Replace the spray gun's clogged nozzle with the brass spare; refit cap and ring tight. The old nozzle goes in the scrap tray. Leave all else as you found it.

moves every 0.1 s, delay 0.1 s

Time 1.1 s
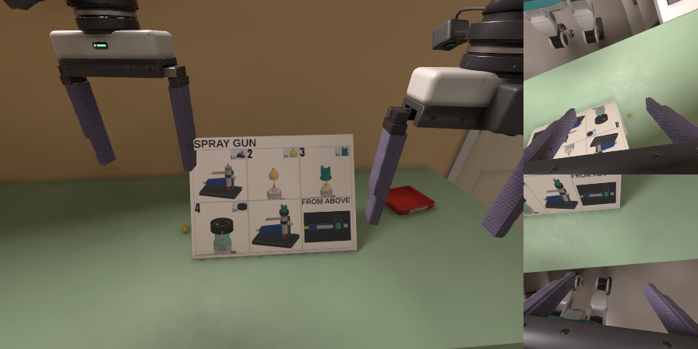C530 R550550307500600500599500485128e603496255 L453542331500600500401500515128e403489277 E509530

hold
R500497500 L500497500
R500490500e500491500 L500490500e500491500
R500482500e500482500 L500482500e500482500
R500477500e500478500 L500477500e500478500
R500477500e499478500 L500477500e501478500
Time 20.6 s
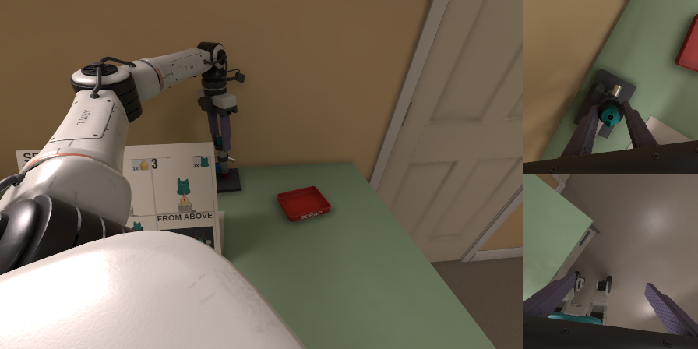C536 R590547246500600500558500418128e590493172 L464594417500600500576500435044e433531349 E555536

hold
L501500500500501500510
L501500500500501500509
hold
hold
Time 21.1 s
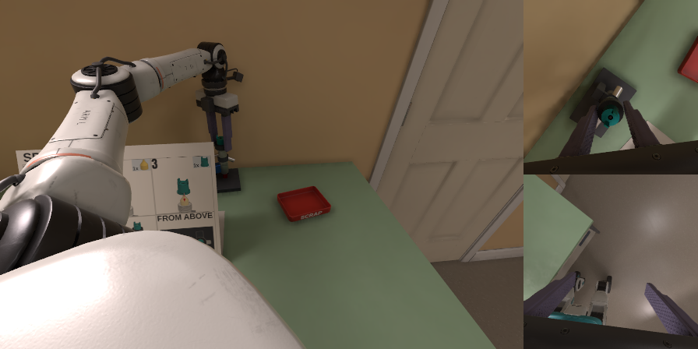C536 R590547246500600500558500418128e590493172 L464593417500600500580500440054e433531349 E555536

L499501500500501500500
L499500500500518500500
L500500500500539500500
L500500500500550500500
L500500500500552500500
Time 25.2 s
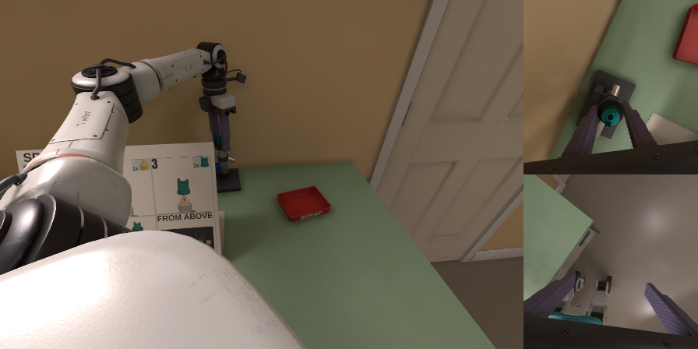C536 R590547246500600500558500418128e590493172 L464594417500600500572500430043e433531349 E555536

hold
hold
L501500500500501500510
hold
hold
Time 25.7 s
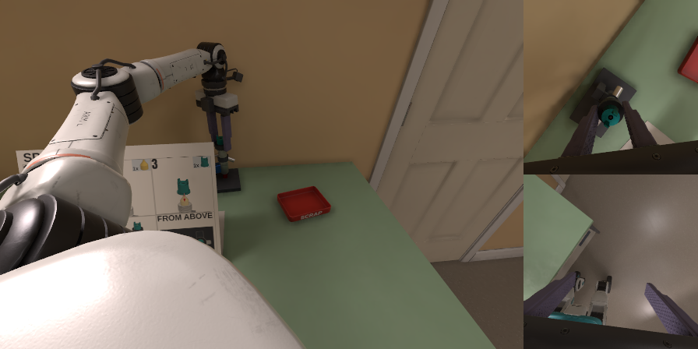C536 R590547246500600500558500418128e590494172 L464594417500600500580500440044e433531349 E555536

L500500500
L499500500500502500500
L499500500500518500500e501497501
L500500500500538500500
L500500500500549500500
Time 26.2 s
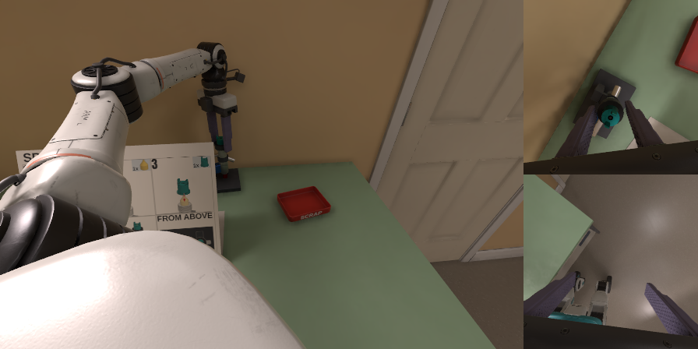C536 R590547246500600500558500418128e590494172 L464594417500600500567500426053e433531349 E555536

L499500500500552500500
L499500500500553500500
L500500500500553500500
L500500500500552500500
L500500500500552500500e501497500
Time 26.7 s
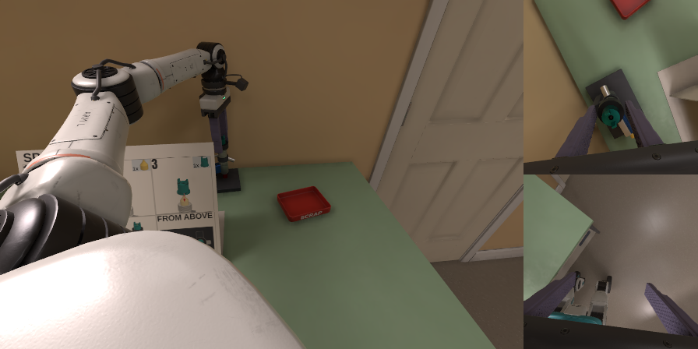C536 R590547246500600500558500418128e590494172 L464593417500600500474500403053e433531349 E555536

L500501500500552501500
L501499500500552500500
L500500500500552500500
L499500500500552500500
L500500500500553500500
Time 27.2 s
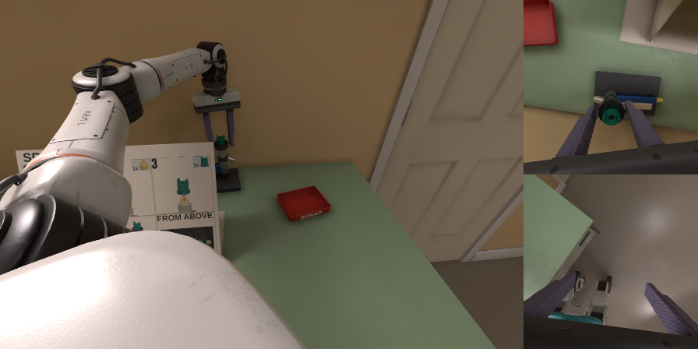C536 R590547246500600500558500418128e590493172 L464593417500600500405500469053e433531349 E555536

L500500500500551500500
L500500500500534500500
L500500500500513500500
hold
L500500500
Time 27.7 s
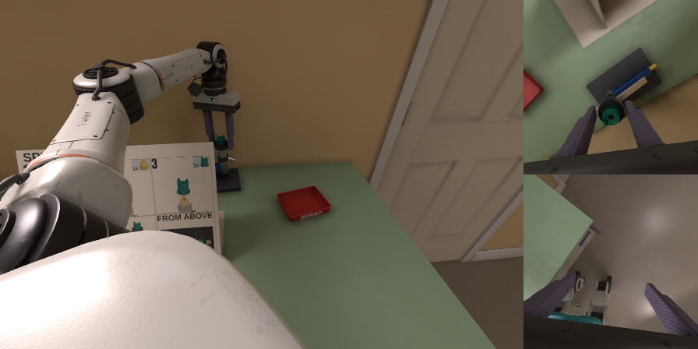C536 R590547246500600500558500418128e590493172 L464593417500600500404501529053e433532349 E555536

L500500500500500500460
L500500500500500500460
L500500500500500500460
hold
L500500500500500500460
L500500500500500500490
L500500500500498500490
L500500500500482500490e500497500
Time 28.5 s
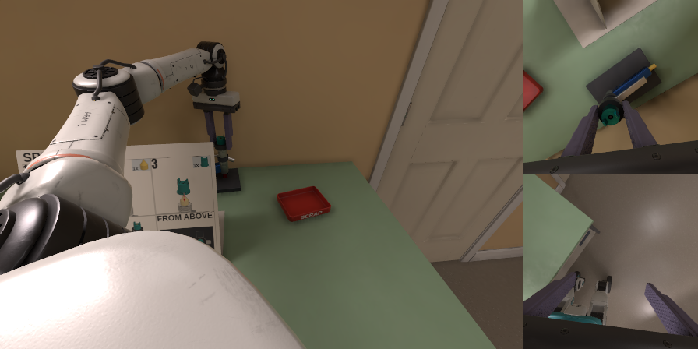C536 R590547246500600500558500418128e590493172 L464593417500600500404500529044e433532349 E555536

L501500500500461500500
L501500500500450500500
L501500500500448500500
L501500500500448500500
L501500500500448500500
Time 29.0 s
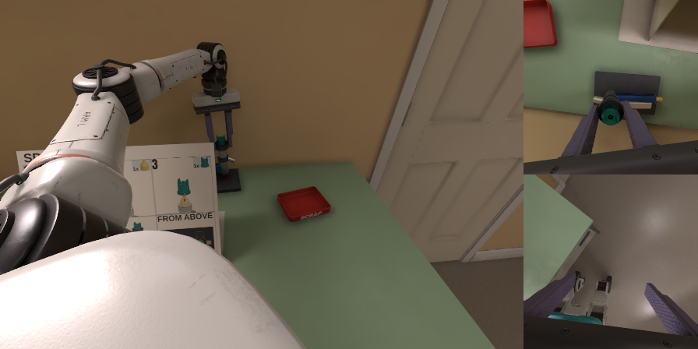C536 R590547246500600500558500418128e590494172 L464594417500600500412500452044e433532349 E555536

L501500500500448500500e501496500
L501500500500448500500
L501500500500448500500
L501500500500448500500
L501500500500448500500
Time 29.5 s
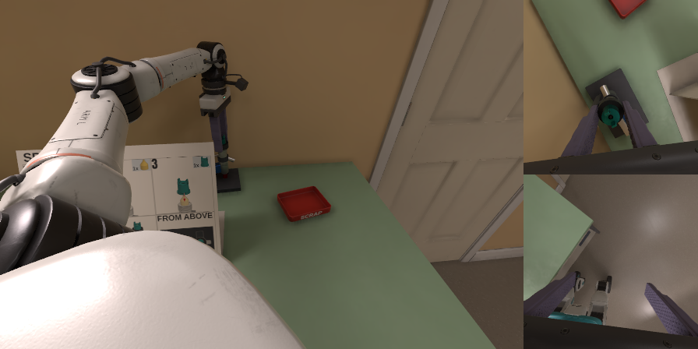C536 R590547246500600500558500418128e590494172 L464593417500600500502500400044e433531349 E555536

L501500500500447500500
L501500500500447500500
L501500500500449500500
L501500500500466500500
L501500500500487500500
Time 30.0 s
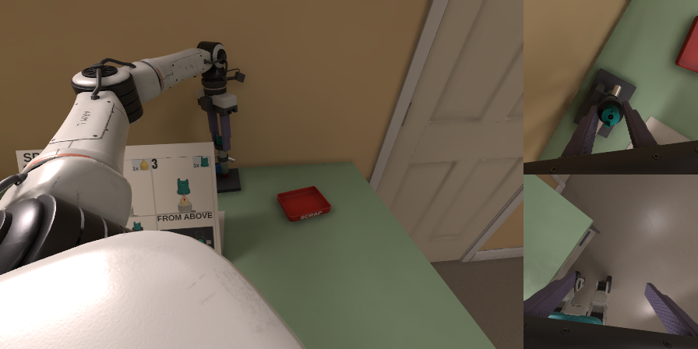C536 R590547246500600500558500418128e590494172 L464593417500600500577500436044e433531349 E555536

hold
hold
L501500500500500500510
L501500500500500500509
hold
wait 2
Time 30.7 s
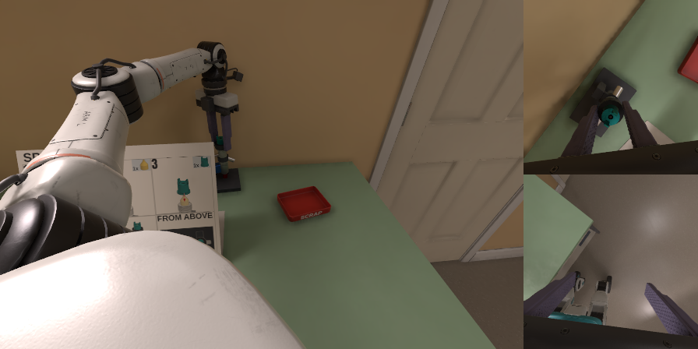C536 R590547246500600500558500418128e590494172 L464593417500600500580500441049e433531349 E555536

hold
L499500500500509500500
L499500500500529500500e500497500
L500501500500545500500
L501500500500552500500
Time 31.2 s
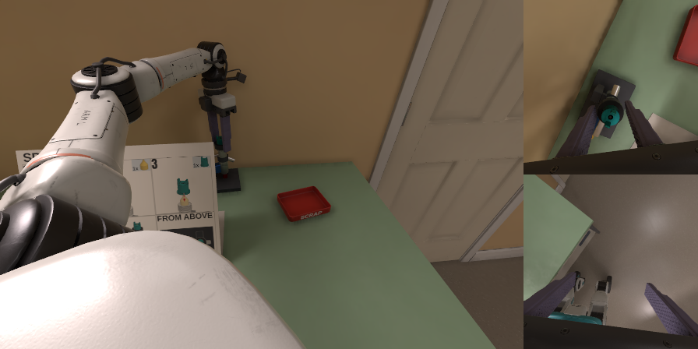C536 R590547246500600500558500418128e590494172 L464593417500600500560500420053e433531349 E555536

L500500500500553500500
L499500500500552500500
L499500500500552500500
L500500500499552500500
L500500500499552500500e502497499
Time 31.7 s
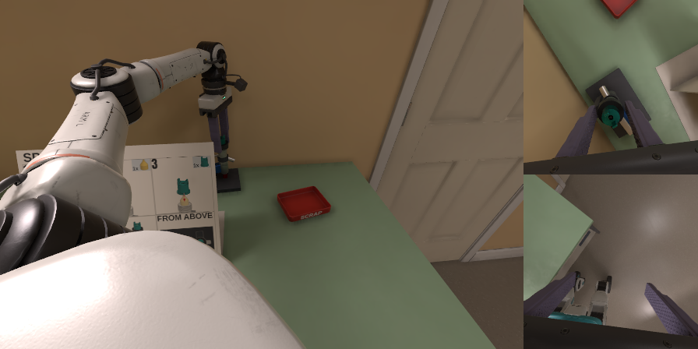C536 R590547246500600500558500418128e590494172 L464593417500600500456500410053e433531349 E555536

L501500500500552500500
L500500500501552500500
L499500500500552500500
L500500500500553500500
L501500500500553500500
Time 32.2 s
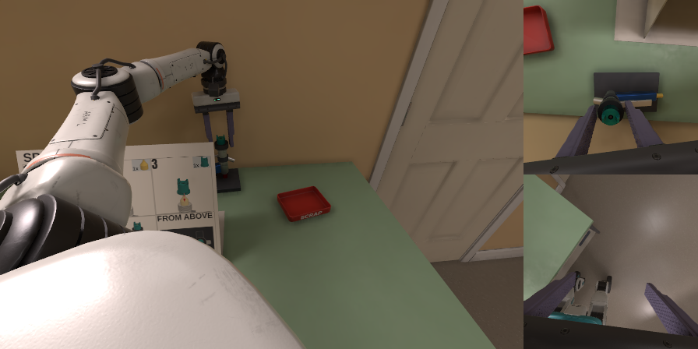C536 R590547246500600500558500418128e590494172 L464593417500600500402500479053e433531349 E555536

L500500500500544500500
L500500500500523500500
hold
hold
L500500500500500501460
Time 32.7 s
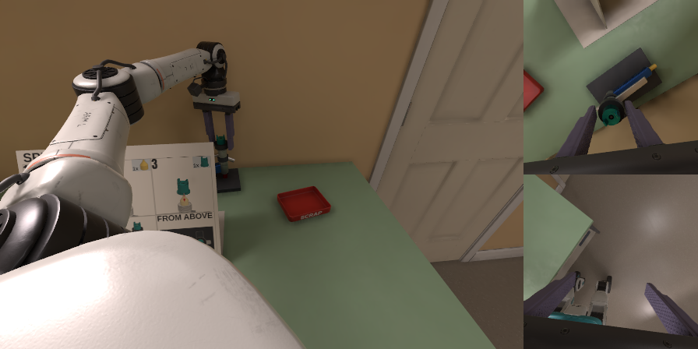C536 R590547246500600500558500418128e590494172 L464593417501600500404501529053e433532349 E555536

L500500500500500501460
L500500500500500500460
hold
L500500500500500500460
L501500500500500500490
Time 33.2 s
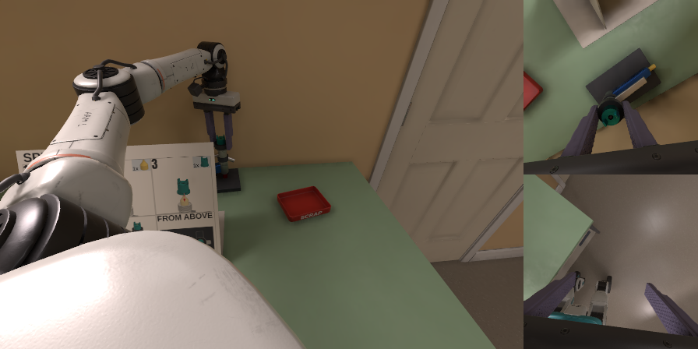C536 R590547246500600500558500418128e590494172 L464593417500600500404500529044e434532349 E555536

L501500500500499499490
L501500500500482499490
L501500500500461500500e500496499
L501500500500450500500
L501500500500448500500
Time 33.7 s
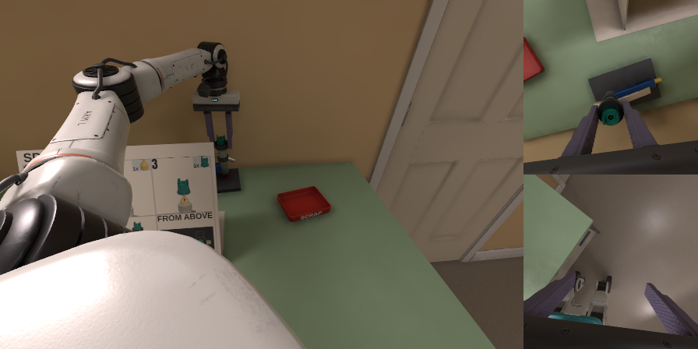C536 R590547246500600500558500418128e590494172 L464593417500600500400500491044e434531349 E555536

L500500500500448500500
L500500500500448500500
L501500500500448500500
L501500500500447500500
L501500500500447500500
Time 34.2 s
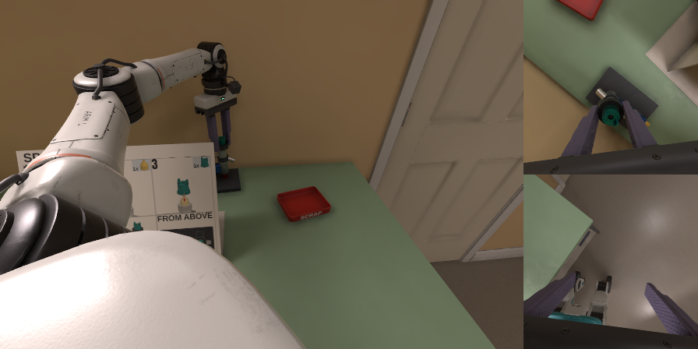C536 R590547246500600500558500418128e590494172 L464593417500600500454500411044e434531349 E555536

L501500500500448500500e499496498
L500500500500448500500
L500500500500448500500
L501500500500448500500
L501500500500449500500
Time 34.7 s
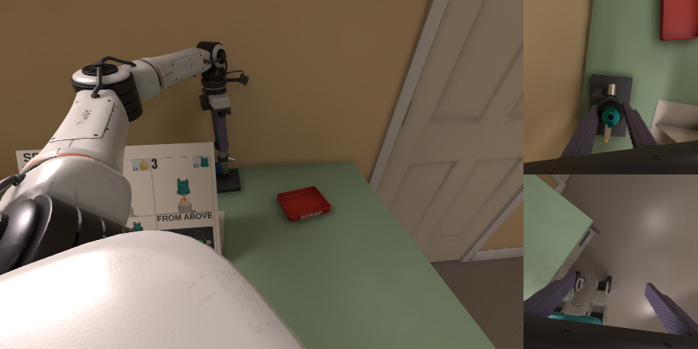C536 R590547246500600500558500418128e590494172 L464593417500600500549500413044e433530349 E555536

L501500500500465500500
L500500500500486500500
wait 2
L501500500500500500510
L501500500500500500509
hold
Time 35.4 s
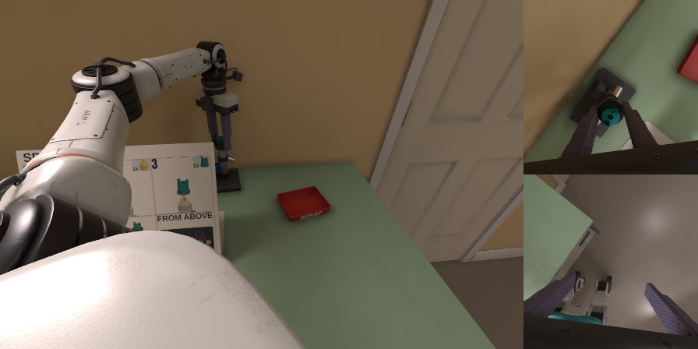C536 R590547246500600500558500418128e590494172 L464593417500600500580500440044e433531349 E555536

hold
hold
L499500500
L499500500500509500500
L499500500500529500500
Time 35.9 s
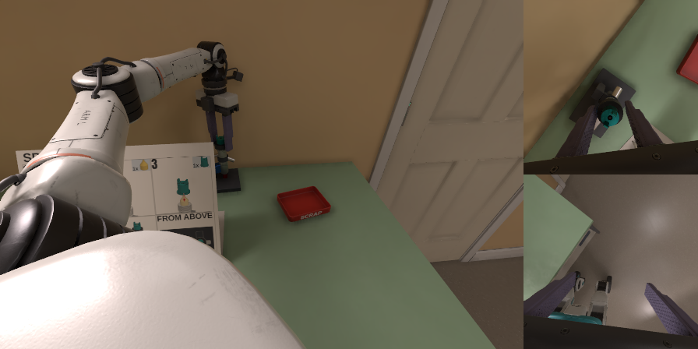C536 R590547246500600500558500418128e590494172 L464593417500600500579500439053e433531349 E555536

L500500500500545500500
L500500500500551500500
L500500500500552500500
L500500500500553500500e500497499
L500500500500553500500
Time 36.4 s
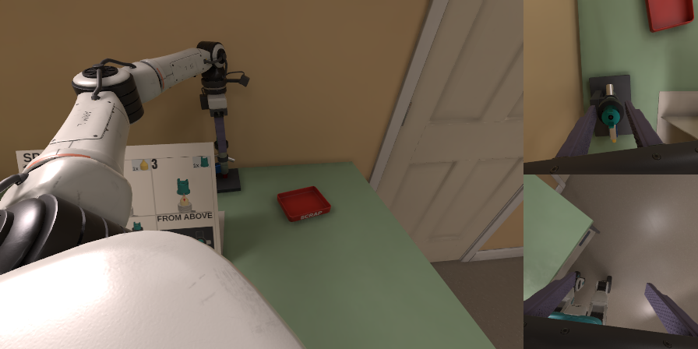C536 R590547246500600500558500418128e590494172 L464593417500600500514500401053e433531349 E555536

L500500500500552500500
L500500500500552500500
L500500500500552500500
L500500500500552500500
L500500500500552500500
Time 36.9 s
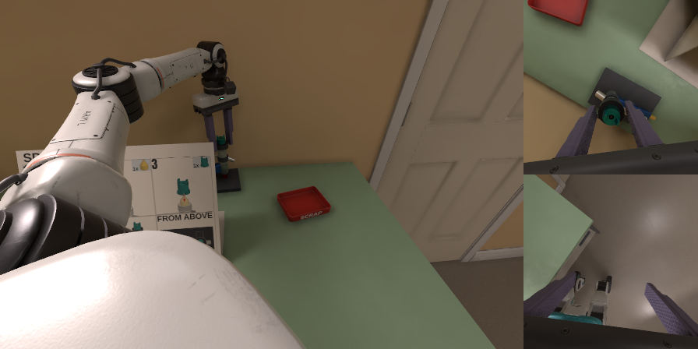C536 R590547246500600500558500418128e590494172 L464593417500600500424500435053e433531349 E555536

L500500500500552500500
L499500500500552500500e500496499
L500500500500544500500
L501499500500524500500
hold
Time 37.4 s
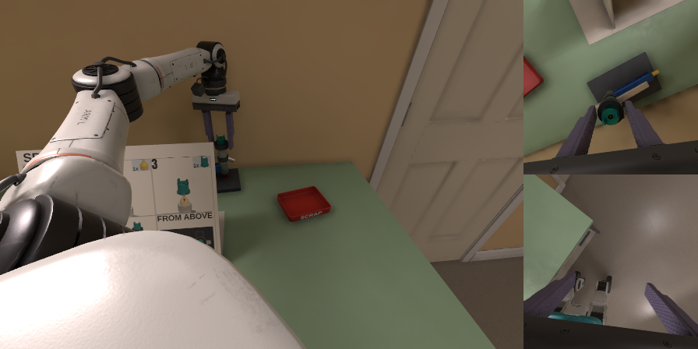C536 R590547246500600500558500418128e590494172 L464593417500600500403501523053e433531349 E555536

hold
L500500500500500500460
L500500500500500500460
L500500500500500500460
hold
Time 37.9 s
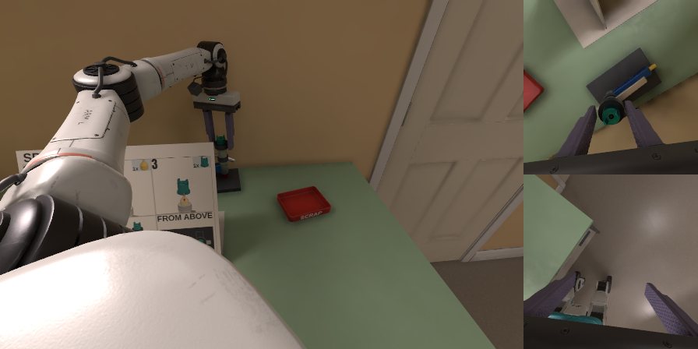C536 R590547246500600500558500418128e590494172 L464593417500600500404500529044e434531349 E555536

L500500500500500500490
L500500500500500500490
L500500500500498500490
L500500500500482500500
L500500500500461500500
L501500500500450500500
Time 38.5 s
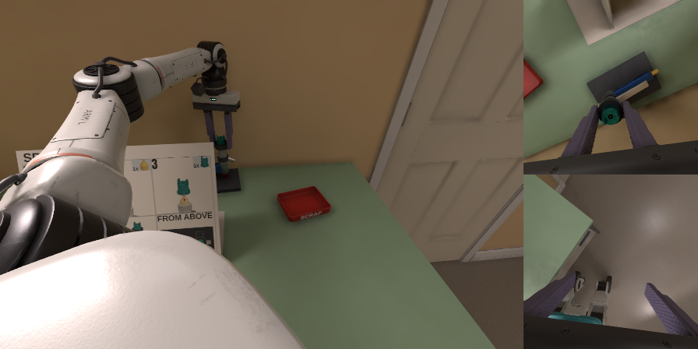C536 R590547246500600500558500418128e590494172 L464593417500600500401500510044e434531349 E555536

L501500500500448500500
L501500500500448500500
L501500500500448500500
L501500500500448500500
L501500500500448500500
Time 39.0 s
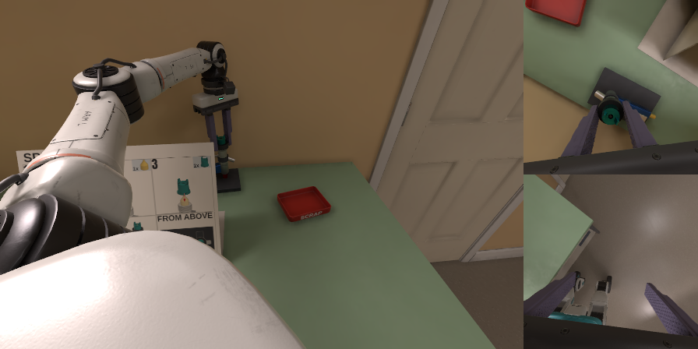C536 R590547246500600500558500418128e590494172 L464593417500600500445500416044e433531349 E555536

L501500500500447500500e500498500
L501500500500447500500
L501500500500448500500
L501500500500448500500
L501500500500448500500
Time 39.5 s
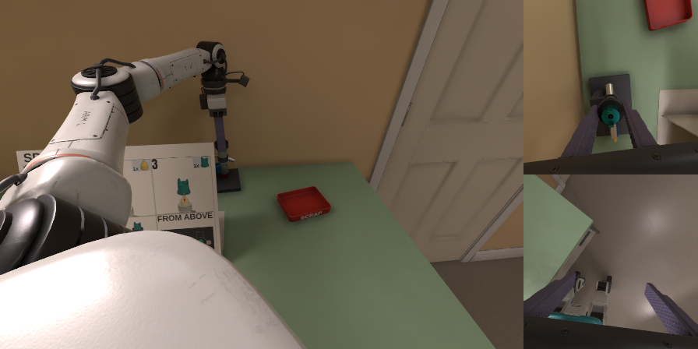C536 R590547246500600500558500418128e590494172 L464593417500600500541500409044e433531349 E555536

L501500500500449500500e501496500
L501500500500465500500
hold
L501500500500498500500
hold
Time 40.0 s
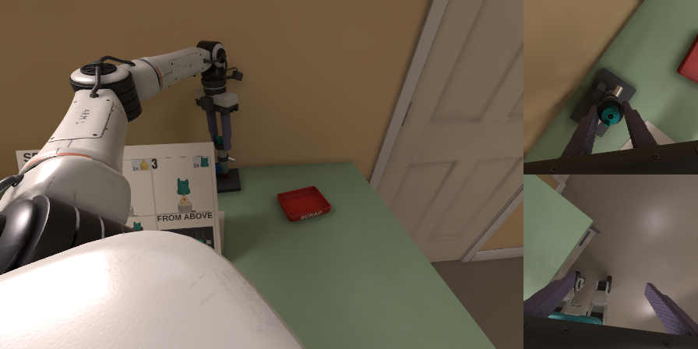C536 R590547246500600500558500418128e590494172 L464593417500600500580500440044e433530348 E555536

L501500500499500500510
hold
hold
hold
hold
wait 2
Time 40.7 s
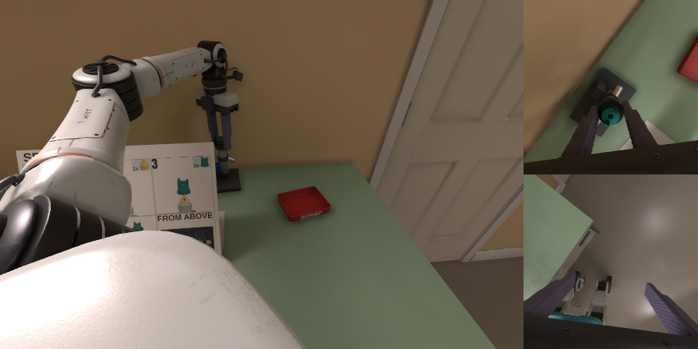C536 R590547246500600500558500418128e590494172 L464593417500600500580500440044e434530349 E555536

hold
L499500500500502500500
L499500500500518500500
L499501500500539500500
L500501500500550500500
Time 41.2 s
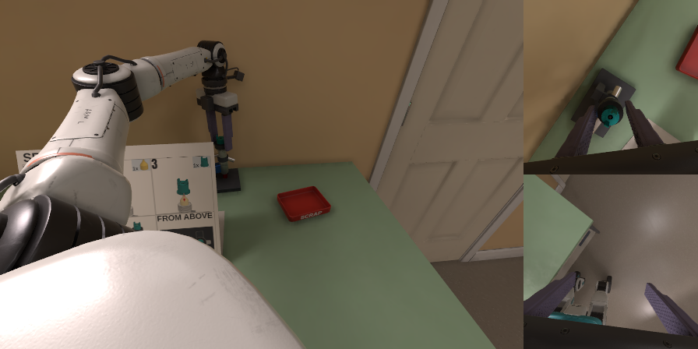C536 R590547246500600500558500418128e590494172 L464593417500600500573500431054e434530349 E555536

L500500500500552500500
L500500500500552500500
L500500500500552500500
L500500500500552500500
L500500500500552500500e500498500
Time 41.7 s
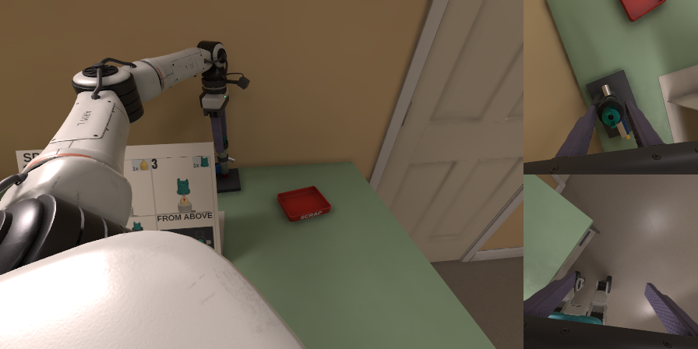C536 R590547246500600500558500418128e590494172 L464593417500600500484500401054e433531349 E555536

L500500500500553500500
L500500500500553500500
L500500500500552500500
L500500500500552500500
L500500500500552500500
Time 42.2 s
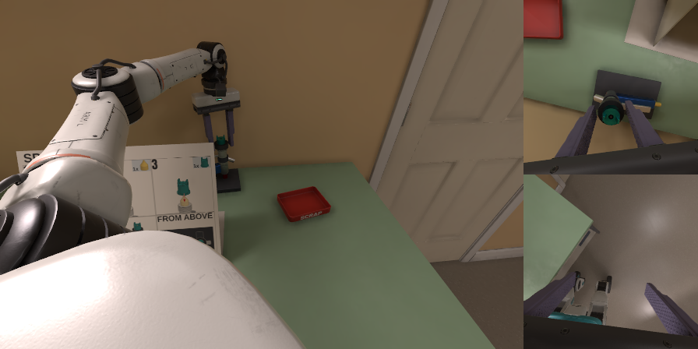C536 R590548246500600500558500418128e590494172 L464593417500600500408500460054e433531349 E555536

L500500500500551500500
L500500500500534500500
L499500500500513501500
hold
L500500500500500500500
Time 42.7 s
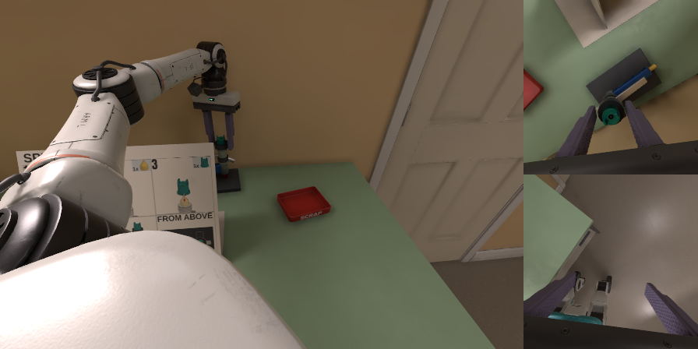C536 R590547246500600500558500418128e590494172 L464593417500600500404500529054e433532349 E555536

hold
L500500500500500500460
L500500500500500500460
L501500500500500500460
hold
L500500500500500500460
L500500500500500500490
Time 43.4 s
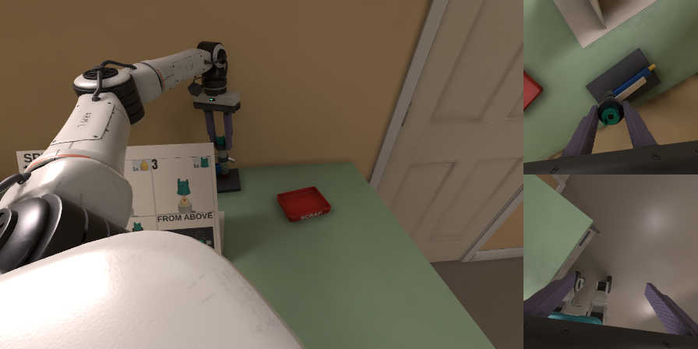C536 R590547246500600500558500418128e590494172 L464593417500600500404500529043e433532349 E555536

L500500500500498500490e500496499
L500500500500482500490
L500500500500461500500
L500500500500450500500
L500500500500448499500
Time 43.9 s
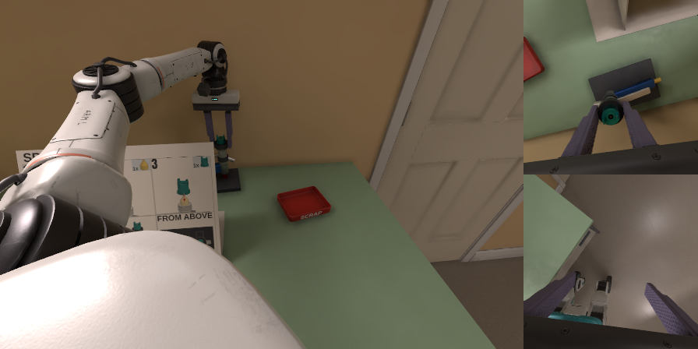C536 R590547246500600500558500418128e590494172 L464593417500600500400500490043e434531349 E555536

L500499500500448500500
L501499500500448500500
L501498500500448500500
L500498500500448500500e500496499
L500497500500447500500
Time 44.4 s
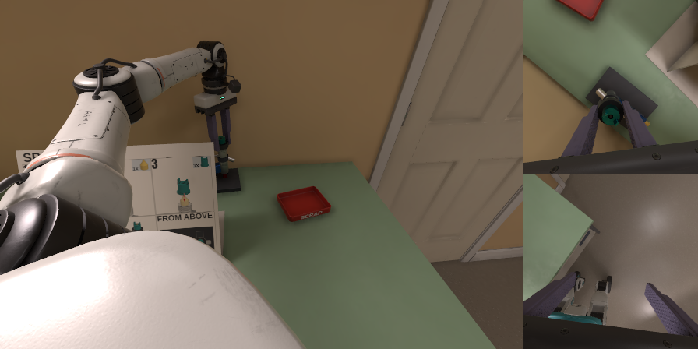C536 R590547246500600500558500418128e590493172 L464593417500600500453500411043e434531349 E555536

L500497500500447500500
L501497500500448500500
L501497500500448500500
L500497500500448500500
L500497500500449500500
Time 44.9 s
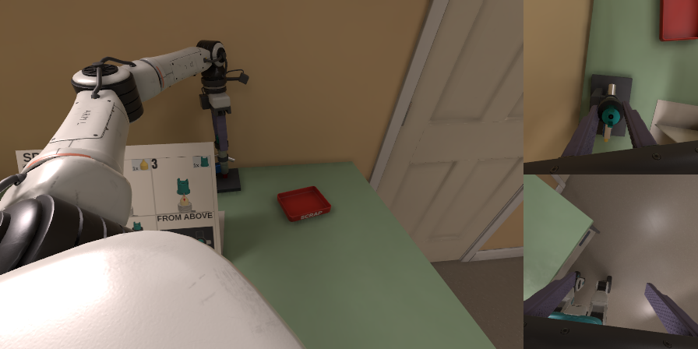C536 R590547246500600500558500418128e590493172 L464592417500600500549500413043e433531349 E555536

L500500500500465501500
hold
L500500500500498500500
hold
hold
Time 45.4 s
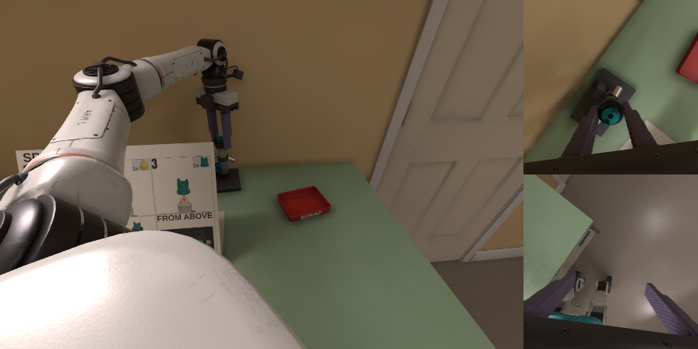C536 R590547246500600500558500418128e590493172 L464592417500600500580500440043e434531349 E555536

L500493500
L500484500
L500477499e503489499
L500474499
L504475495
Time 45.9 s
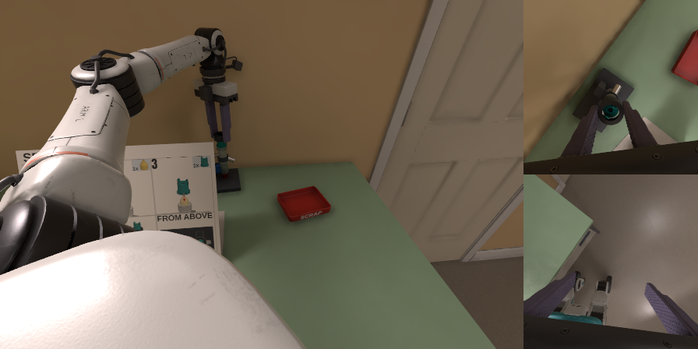C536 R590547246500600500558500418128e590494172 L464584417500600500580500440044e434528349 E555536

L509480490
L519490480
L528501469
L532513464
L532521464
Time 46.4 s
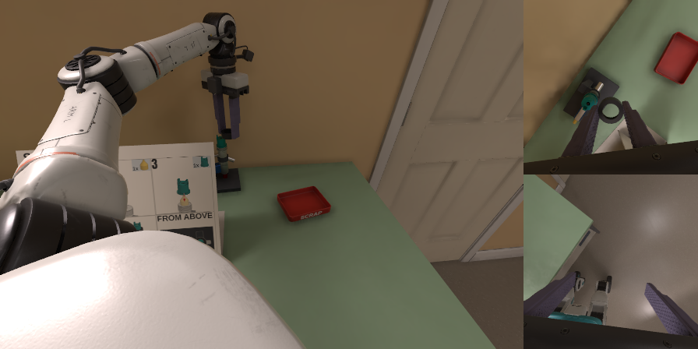C536 R590547246500600500558500418128e590494172 L474579407500600501580501440043e431527347 E555536

L532526464
L532528464
L532528464
L532527464
L533527464e508498503
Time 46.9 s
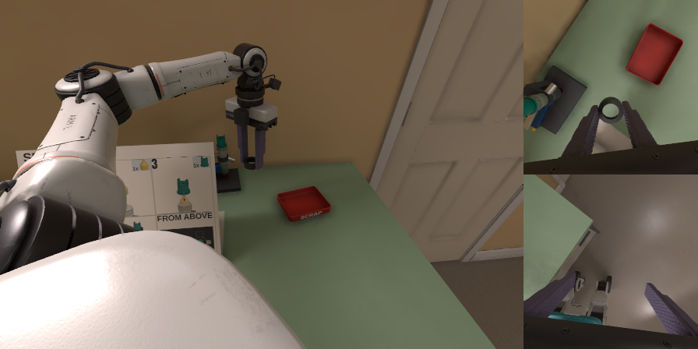C536 R590547246500600500558500418128e590493172 L491593387499600501580501440043e428532347 E555536

L533528465e512494504
L532527465e515496505
L531527464e518501506
L532527464
L532527465
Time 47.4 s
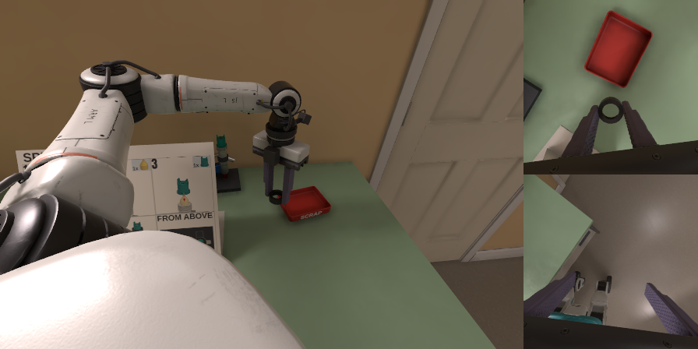C536 R590547246500600500558500418128e590493172 L509608368499600500580501440043e436531349 E555536

L531527466
L529527468
L521528477
L511530488
L504525496
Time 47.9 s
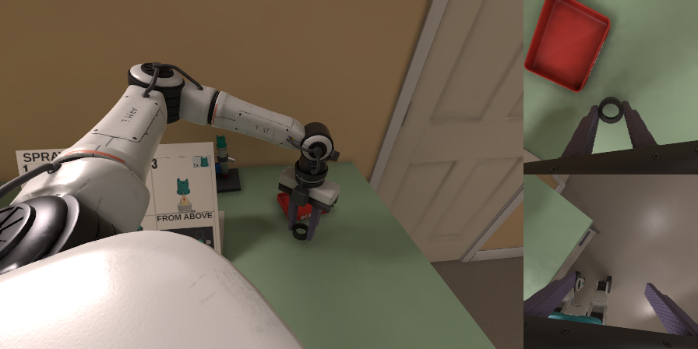C536 R590547246500600500558500418128e590493172 L523623352499600500580500440043e451531353 E555536

L501517499
L500508500
L500505500
hold
hold
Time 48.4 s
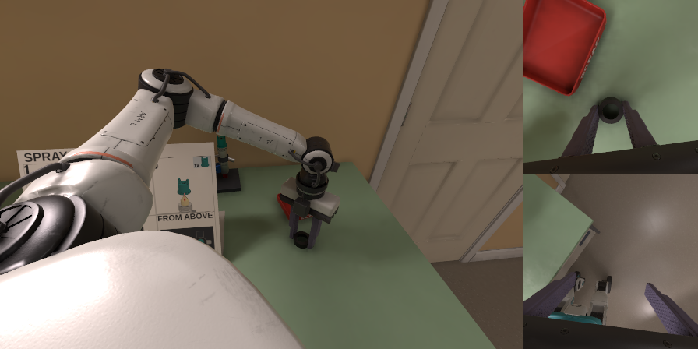C536 R590547246500600500558500418128e590494172 L524628352500600501580501440043e454533353 E555536

L500501501500500500500
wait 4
L500500500
hold
hold
hold
L500500500500500500516
hold
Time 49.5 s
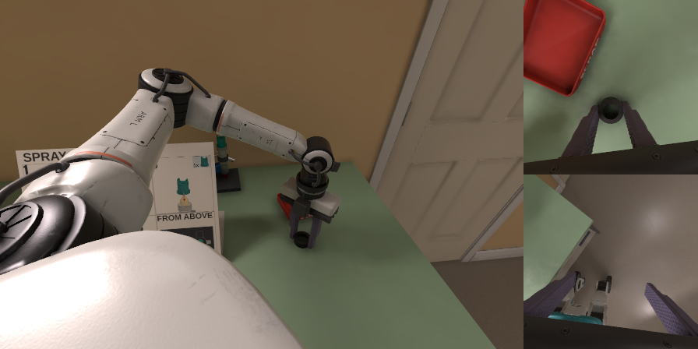C536 R590547246500600500558500418128e590493172 L524628352500600501580501440043e454533353 E555536

hold
hold
L500498500
L499491500499500500500
L498483501
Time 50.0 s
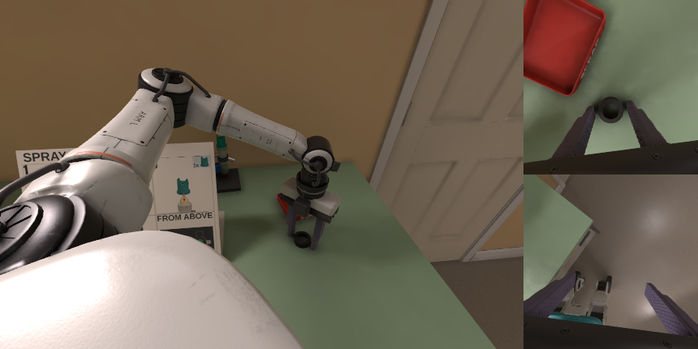C536 R590547246500600500558500418128e590493172 L524627352500600500580501440059e454533353 E555536

L497474503500501499500
L492470509500502500500
L482471520500503500500
L474474529500503500500
L470475532500504501500
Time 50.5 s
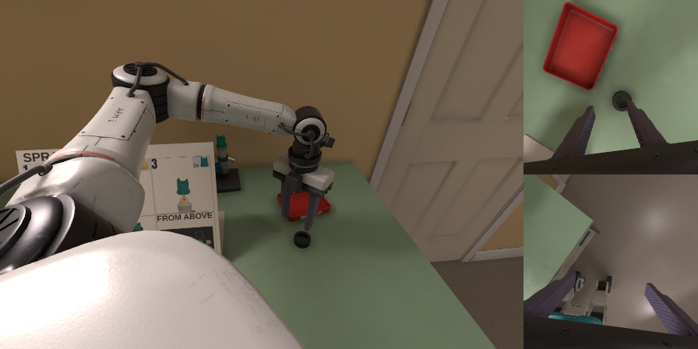C536 R590547246500600500558500418128e590493172 L518613358501600500578500437059e446531352 E555536

L470475533500504501500
L471475533500503500500
L470475533500503500500
L470475533500504501500
L470475533500504501500
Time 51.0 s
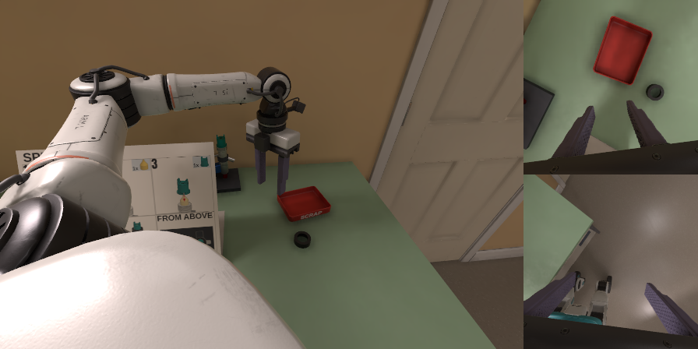C536 R590547246500600500558500418128e590494172 L501599376501600500573499432059e432533348 E555536

L470474534500503501500
L470474534501503501500e495495497
L470475533501504501500
L470475533501504501500
L470475534501503501500
